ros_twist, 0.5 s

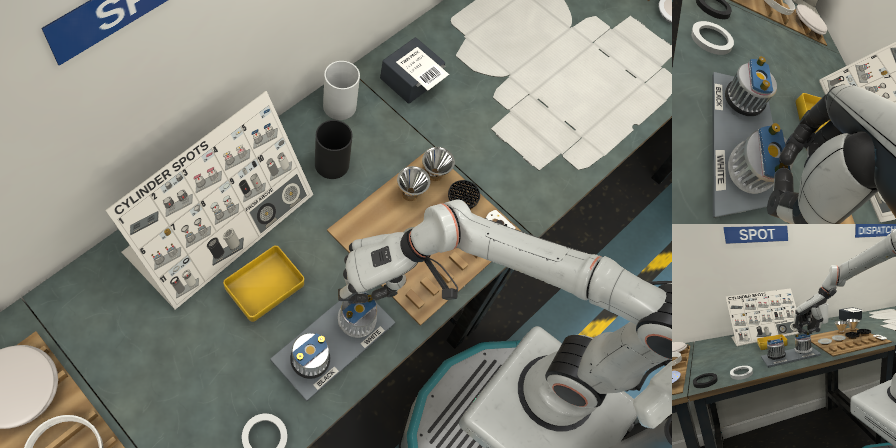R 487 162 86, -1 1 -100, 64 76 0, 0, tips 23 52 154, 26 80 156, 9 64 89, -14 61 79, -31 59 72. Base. Camera 214 678 1566, 26 -36 -89, -76 -65 4

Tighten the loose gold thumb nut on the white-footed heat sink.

twist: {linear: {x: -0.003, y: -0.003, z: 0.000}, angular: {x: 0.00, y: 0.00, z: -0.84}}
gripper: {position: 0.000}
thumb: {thumb_x: 0.000, thumb_y: 0.000, thumb_z: 0.000}
index: {index_x: 0.000, index_y: 0.000, index_z: 0.000}
middle: {middle_x: 0.000, middle_y: 0.000, middle_z: 0.000}
ring: {ring_x: 0.000, ring_y: 0.000, ring_z: 0.000}
little: {little_x: 0.000, little_y: 0.000, little_z: 0.000}
cmd_vel: {linear: {x: 0.000, y: 0.000}, angular: {z: 0.000}}
